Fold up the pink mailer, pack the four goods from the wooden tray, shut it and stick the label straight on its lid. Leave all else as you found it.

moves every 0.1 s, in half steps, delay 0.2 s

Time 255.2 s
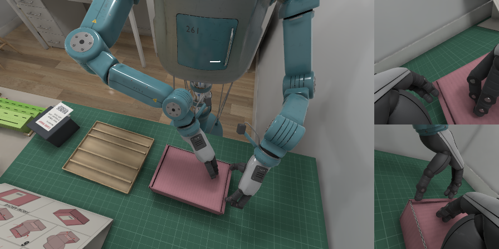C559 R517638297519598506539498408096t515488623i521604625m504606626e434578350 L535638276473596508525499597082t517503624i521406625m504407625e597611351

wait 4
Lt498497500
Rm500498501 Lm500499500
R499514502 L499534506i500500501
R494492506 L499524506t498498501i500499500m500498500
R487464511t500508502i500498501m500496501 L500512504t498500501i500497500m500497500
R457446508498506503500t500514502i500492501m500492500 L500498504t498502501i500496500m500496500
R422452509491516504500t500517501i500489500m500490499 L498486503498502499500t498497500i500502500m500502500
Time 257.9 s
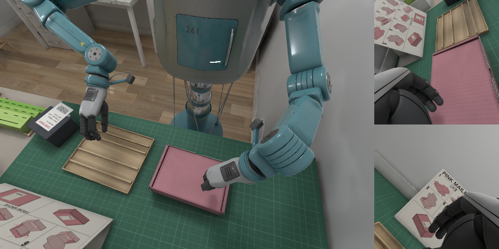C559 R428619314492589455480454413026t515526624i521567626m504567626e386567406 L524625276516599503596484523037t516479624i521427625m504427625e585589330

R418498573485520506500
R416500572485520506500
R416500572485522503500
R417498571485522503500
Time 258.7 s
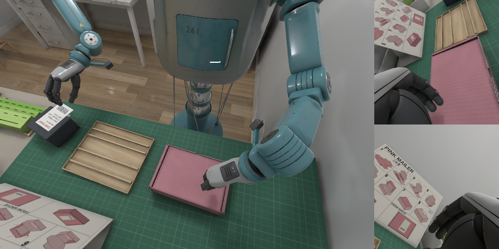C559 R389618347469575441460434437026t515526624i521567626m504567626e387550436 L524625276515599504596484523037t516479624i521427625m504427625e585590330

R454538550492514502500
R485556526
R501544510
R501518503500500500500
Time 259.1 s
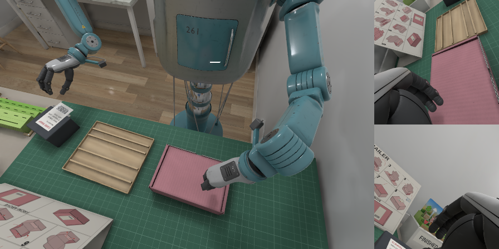C559 R381626356464571439456430444026t515526624i521567626m504567626e387551436 L524625276515599504596484523037t516479624i521427625m504427625e585590330

hold
hold
hold
hold
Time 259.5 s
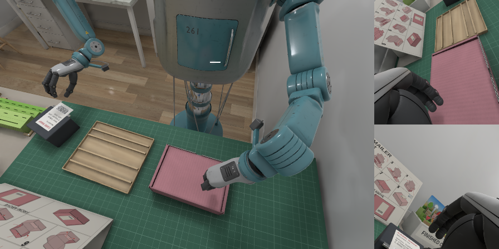C559 R381627356464571439456430444026t515526624i521567626m504567626e386552434 L524625276515599504596484523037t516479624i521427625m504427625e585590330

hold
R499498502 L501500503
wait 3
R498522495 L500500500
R496544491
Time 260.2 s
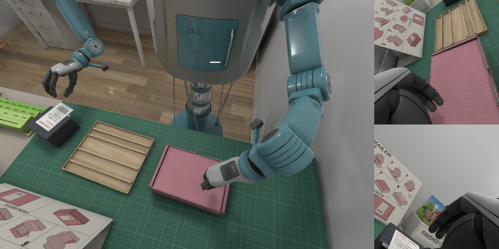C559 R381626356464571439456430444026t515526624i521567626m504567626e386552435 L524625276515599504596484523037t516479624i521427625m504427625e585590330

R494552490 L500500500
R494546490
R494538490
R492530489
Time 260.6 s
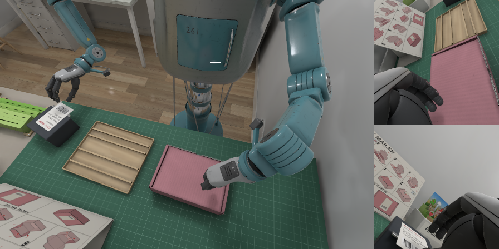C559 R380636354464571439456429444026t515526624i521567626m504567626e385559428 L524625276516599504596484523037t516479624i521427625m504427625e585590330

R489516482
R488504480t500502501i500496500m500496500
R492498486t500504501i500493500m500494500
R497498496t500505500m500494500
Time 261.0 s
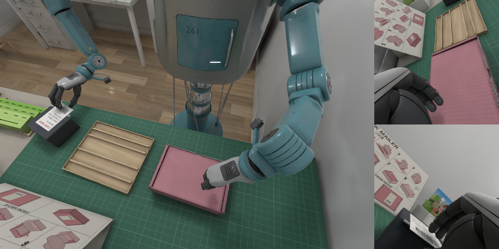C559 R378640352464571439456429444026t515526624i521567626m504567626e385563425 L524625276516599504596484523037t516479624i521427625m504427625e585590330

R502496501t500506499i500493499m500494499
Rt500506499i500493499m500494499
R502498501t500505500i500494500m500495500
R502498501i500496500m500496500
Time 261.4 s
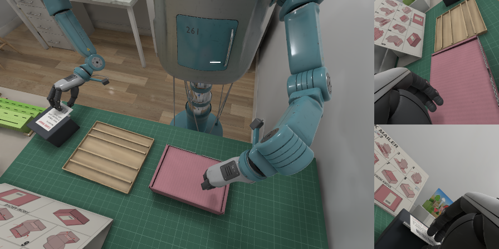C559 R378640351464571439456430444012t515532624i521558625m504559625e385562425 L524625276516599504596484523037t516479624i521427625m504427625e585590330

R501496503t500504500i500495500m500495500
Rt500505500i500499500m499500500
R503498504t500506500
Rt500503499i500496499m500497499
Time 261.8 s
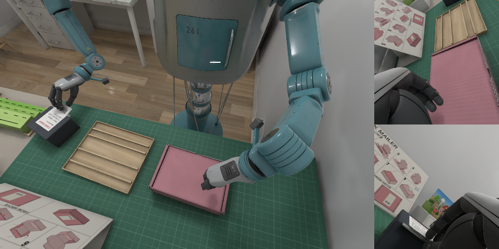C559 R378639351463571439456429444003t515537625i521553626m504555626e385562425 L524625276515599504596484523037t516479624i521427625m504427625e585590330

Rt500506497i499491497m501494498
Rt501510496i499488495m501492497
R502500501t501511496
Rm500494497
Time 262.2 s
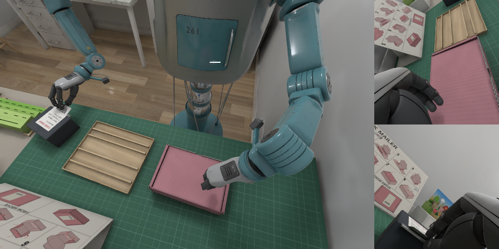C559 R378638351463570439456429444000t515539624i521553626m504555626e385562426 L524625276515599504596484523037t516479624i521427625m504427625e585590330

R502500501
R497486494
R491468483
R486454476
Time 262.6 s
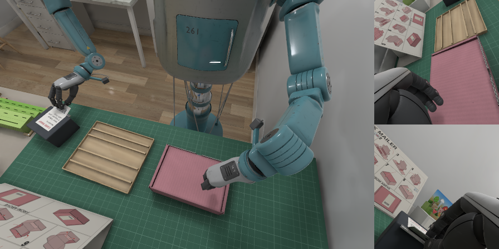C559 R378638351463570439456429444000t515540624i521552625m504554625e385561426 L524625276516599504596484523037t516479624i521427625m504427625e585590330

R483448472
R483440472
R485434473
R496428475
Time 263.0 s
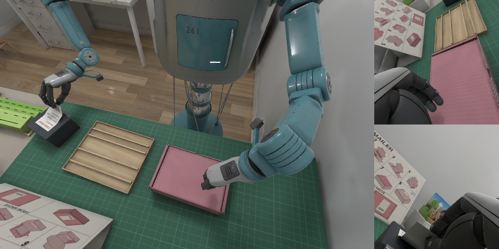C559 R375628346464571440456430444000t515541623i521551625m504552625e385555431 L524625276515599504596484523037t516479624i521427625m504427625e585590330

R509428471497498501500
R540446453494496503500
R568470440491496504500
R585484430491496504500
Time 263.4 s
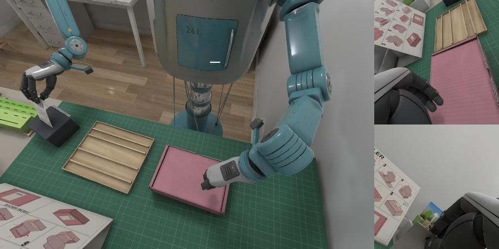C559 R375613339464570438457429444000t515541623i521551625m504552625e386551434 L524625276515599504596484523037t516479624i521427625m504427625e585590330

R587490430491494504500
R588490432491494504500
R588492432491494504500e505550413
R592492434491494504500
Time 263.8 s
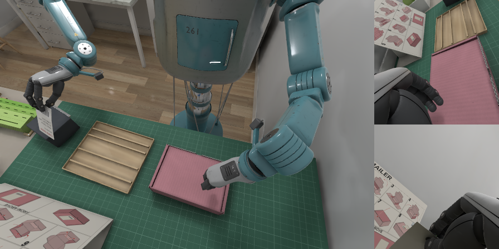C559 R396609323464564432462424448000t515541623i521551625m504552625e385562420 L524625276516599504596484523037t516479624i521427625m504427625e585590330

R592492437491494504500
R596496446491496504500
R600496453491496504500e536552410
R605498460491494504500e544548412
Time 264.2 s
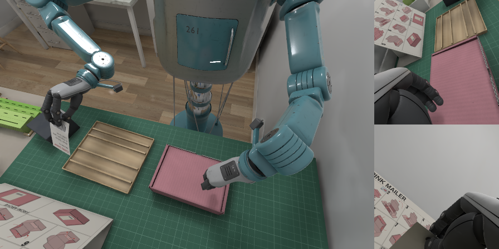C559 R416608309465558427466419452000t515541623i521551625m504552625e389573400 L524625276516599504596484523037t516479624i521427625m504427625e585589330

R608500466491494504500e551546416
R609504476494494503500e559548423
R611506482494494503500e567548430
R611506486491496504500
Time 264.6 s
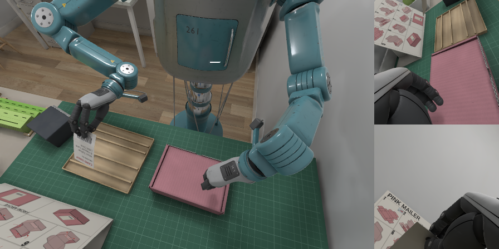C559 R439607302466553422470415456000t515541623i521551625m504552625e399583382 L524625276516599504596484523037t516479624i521427625m504427625e585590330

R612506487491496504500e581562454
R612506487494494503500e585574474
R611506486494494503500e590574486
R611506486491494504500e595566489
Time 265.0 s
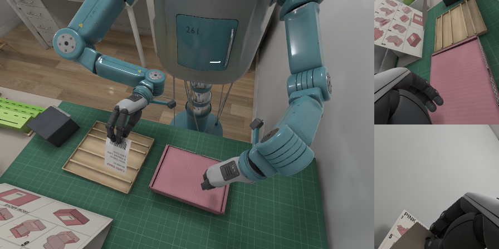C559 R460608299467548418473412460000t515541623i521551625m504552625e416597372 L524625276516599504596484523037t516479624i521427625m504427625e585590330

R611506486491494504500e598552488
R610506488492496502500e598532481
R610506488492496502500e596516476
R595506489494494503500
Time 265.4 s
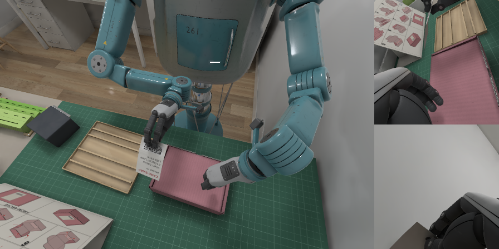C559 R483609296469542415477410464000t515541623i521551625m504552625e438608369 L524625276516599504596484523037t516479624i521427625m504427625e585590330

R576504492496496503500
R541502496497496501500
R514500499
hold
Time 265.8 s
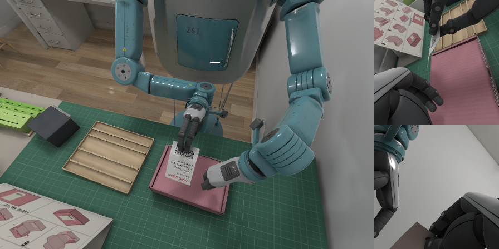C559 R502610294470538412480408467000t515541623i521551625m504552625e452609366 L524625276516599504596484523037t516479624i521427625m504427625e585590330

hold
R499524497
R497550496
R497564496
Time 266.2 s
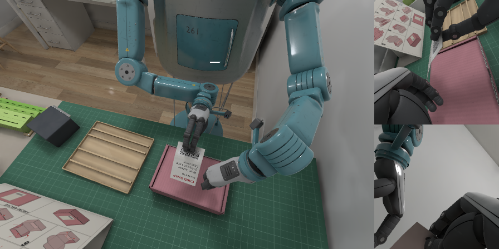C559 R503610293471537412480407468000t515541623i521551625m504552625e452610366 L524625276515599504596484523037t516479624i521427625m504427625e585590330

R499564497e516510511
R501558503e517510510
R503550506e516510511
R504542509
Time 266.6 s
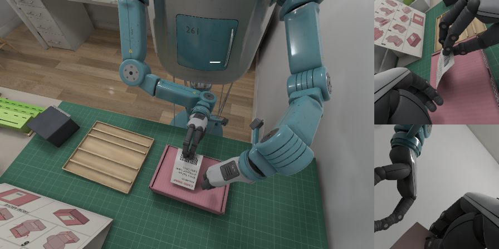C559 R502625293471537412480407468000t515541623i521551625m504552625e455612369 L524625276516599504596484523037t516479624i521427625m504427625e585590330

R504534509 L500500500
R502530508
R502526508
R502516505
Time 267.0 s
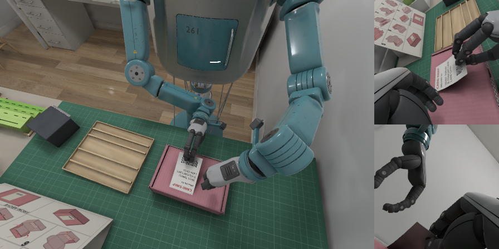C559 R503632295471537412480407468000t515541623i521551625m504552625e458614372 L524625276516599504596484523037t516479624i521427625m504427625e585590330

hold
hold
R500500500
Rt501507498i500494498m500497499 L498500499
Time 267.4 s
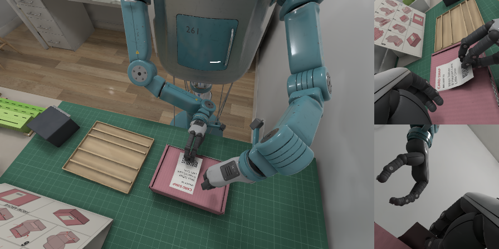C559 R503635295471537412480407468000t515541623i521551625m504552625e459615373 L524625276515599504596484523037t516479624i521427625m504427625e585590330

Rt500502499i500498499m500499499 L487502499
Rt500499500i500501500m500501500 L469506501
Rt500499500m500502500 L452510503
Rt500498500i500502500m500502500 L441512504
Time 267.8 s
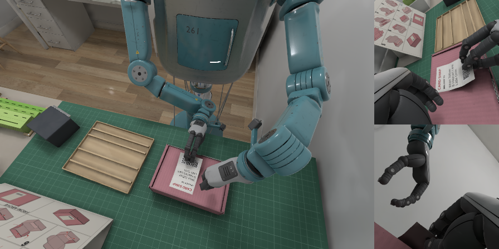C559 R503635295471537412480408468000t515540624i521552625m504553625e459615373 L521626276515599504596484523037t516479624i521427625m504427625e582589330

Rt500497500i500503500m500503500 L432510503
Rt500494500i500507500m500506500 L433512501
Rt500493500i500507500 L444518501
Rt500493501 L461526501
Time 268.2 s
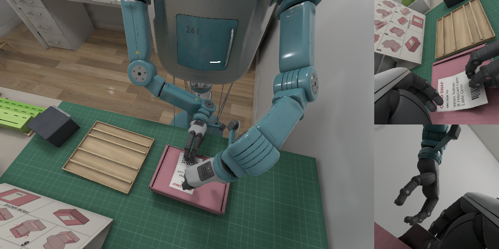C559 R503635295471537412480408468005t515536624i521555625m504557625e459615373 L508629277516599504596484523037t516479624i521427625m504427625e571588329

Rt500495501 L478532499
Rt500496501 L492534498
L498528499
L500522500
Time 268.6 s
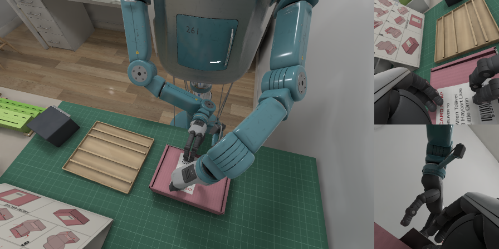C559 R503635295471537412480408468016t515530624i521560625m504560625e459615373 L502636277516599504596484523037t516479624i521427625m504427625e566588330

Rt501499500 L502522501
L503524499
Rt501500500 L504522500
hold
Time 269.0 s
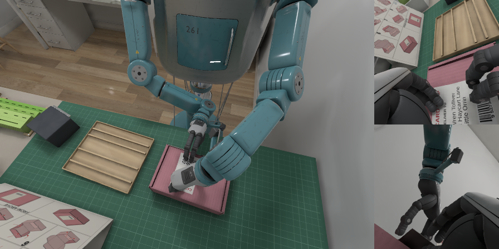C559 R503635296471537412480408468016t515530624i521560625m504560625e459615373 L501637277514599503596486523034t516479624i521430625m504429624e565589331

R502502501 L507520499i500496501m500498501
R503500506t500501500 L506520497i500495502m500497502
R504500509 Li500494502
R507500513t499501500m500501501 L507520495i499493502m499495502
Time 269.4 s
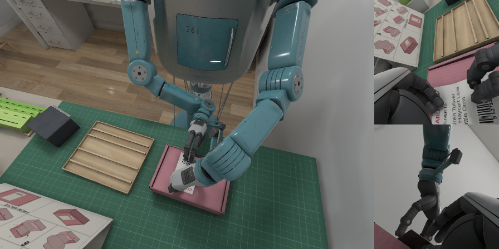C559 R503635296471537412480408468015t516530625i521560625m504560625e459615373 L501637277513599503596486523033t516479624i521432624m504431624e565589331

R507498516 L507520495i499491502m499494502
R509498521 L507520495i499490502
R511498525t498502499 Li499489502m499493502
R512498527t498503499 Li499488502
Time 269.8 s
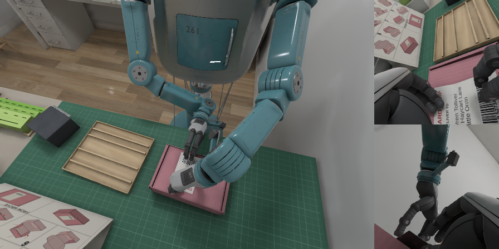C559 R504635298471537412480407468016t516529625i521560625m504561626e459616374 L501637276513599503596486523033t516479624i521432625m504430624e564588331

R514496533e501516523 L508520502i499487502m500492503
R515496536e502518526
R511496534t500502499e502518529 L508522507i500487502
R509498528t501501500e502516529
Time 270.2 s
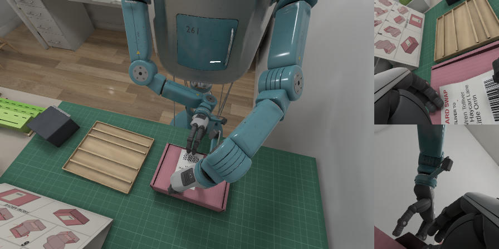C559 R506634304471537412480408468014t514532624i521560625m504561626e459618378 L501637276513599503596486523036t516479624i520429625m504427625e564588331

R506500517e503512520 L505524507
R502500505 Li501488501
Lm500497501
Lm501497501
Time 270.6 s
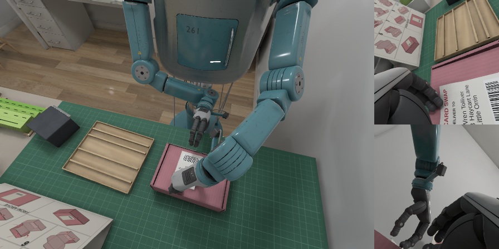C559 R508634309471537412480408468013t515533624i521560625m504561626e460621382 L501637276513599502596487523037t516479624i520428626m504426626e566589331

Lm501498501
Li502488501
R497500496
Lm500499501
hold
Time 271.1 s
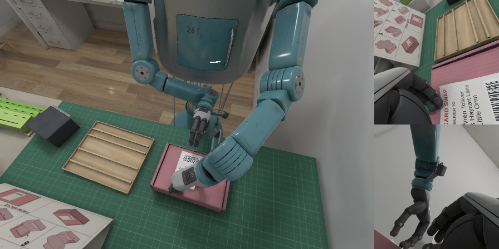C559 R508634308471537412480407468013t515533624i521560625m504561626e460621382 L501637276513599502596487524037t516479624i521428625m504426626e566589331

R499502497
Lm500499500
hold
R489496503 L506516506i502491500
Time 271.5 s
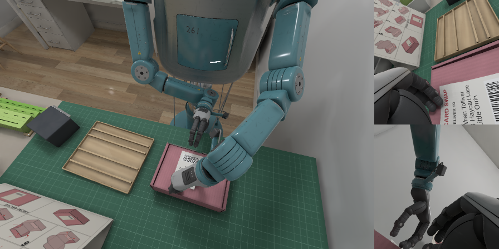C559 R508634308471537412480407468013t515533624i521560625m504561626e460621381 L501637276513599502596487523038t516479624i521426626m504426626e566589331

R472486514 L508502507m500501500
R451474526e445510529 L507496516i501493500
R436464537 L508494530502498497500i501497501m500502500
R427458544 L508496530i500502500
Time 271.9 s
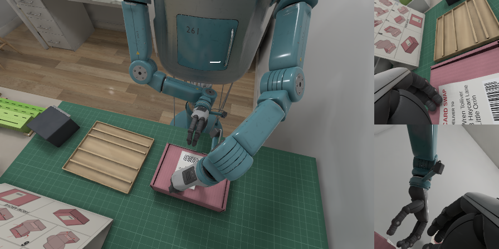C559 R502631311471538412480408467013t515533624i521560625m504561626e453622384 L502636278515599503596485523041t516479624i522419625m504426626e567590331

R426458543e420496540 L507506516500498500500i499508500
R431464537e433498547 L503516504i499509499
R444468531 L500522500
R463478521 L503524499i499504500
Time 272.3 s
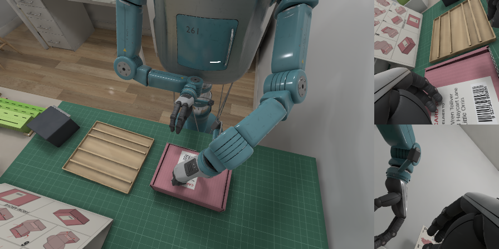C559 R488623319471538412480408467013t515533624i521560625m504561626e436621393 L503637282515599504596485525039t516479624i522423626m504428626e571593333

R484492507 Li499503500m500499500
L508514502m500498500
L510500503i500502501
L513492514m500498500
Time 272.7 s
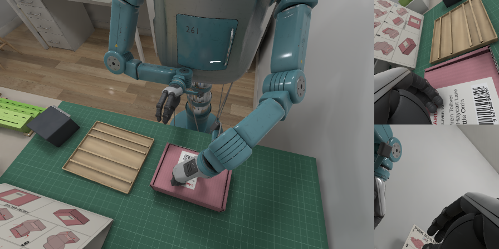C559 R482619323471537412480408467013t515533624i521560625m504561626e431620396 L502637282513599503596487525036t516479624i521427625m504429625e570594333

R500500500 L514492533
L512498536i500499500
L507506520m500501500
L502514505
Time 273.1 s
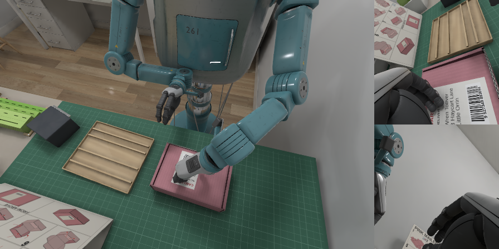C559 R482619323471537412480408468013t515533624i521560625m504561626e431620395 L505636287515599504596485525036t516479624i521429626m504427625e575597334

L498522499
L501522498i500499500
hold
L506512501i500496501m500498501
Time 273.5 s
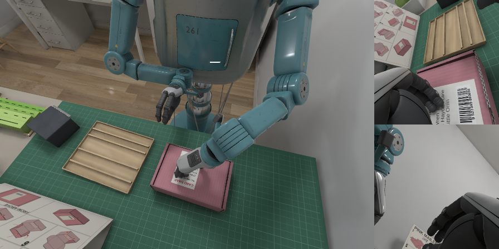C559 R482619323471537412480407468013t515533624i521560625m504561626e431620396 L505638287514599503596486525034t516479624i521431625m504429625e575597335

L507498504i500495501m500497501
L511490518i500495501
L513490539
L512498541i501500500
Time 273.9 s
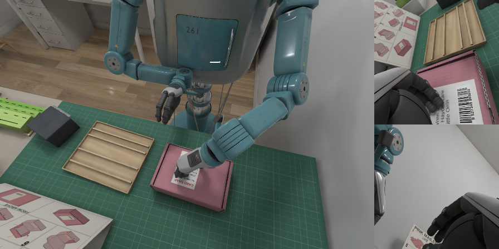C559 R482620323471537412480408467013t515533624i521560625m504561626e431620395 L506637289514599504596485525037t516479624i521427626m504427625e577598335

L506508522i500501500m500501500
L503516504i500502500
L499520497
L501522498
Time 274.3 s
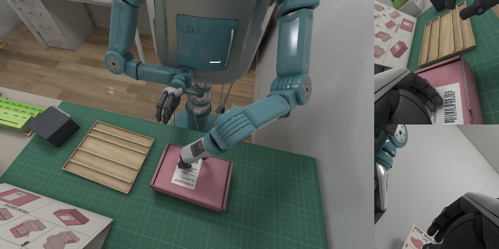C559 R482619323471537412480408468013t515533624i521560625m504561626e431620395 L508637294515599504596485525037t516479624i521427626m504427625e580601337

L504522500m500499500
L506512501i500497500
L507498504i500496501m500497501
L509490517
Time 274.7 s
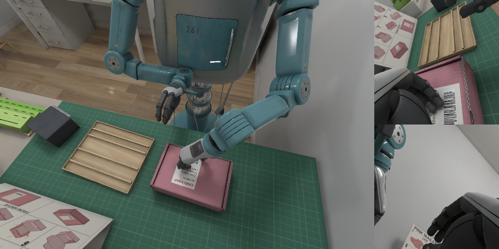C559 R482619323471537412480408468013t515533624i521560625m504561626e431620396 L507638294513599503596487525034t516479624i521430625m504429625e580601338

L514490537
L513498539m500501500
L507508520i500501500m500501500
L501516503
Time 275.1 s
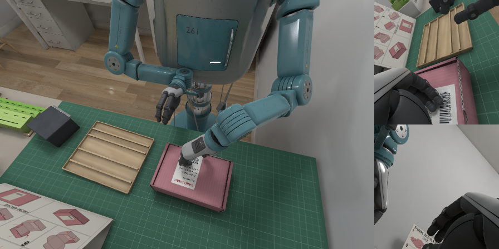C559 R482619323471537412480408468013t515533624i521560625m504561626e431620395 L509636299515599504596485525037t516479624i521426626m504427626e584603339

L501522498
L502522501
hold
L504510500m500498500
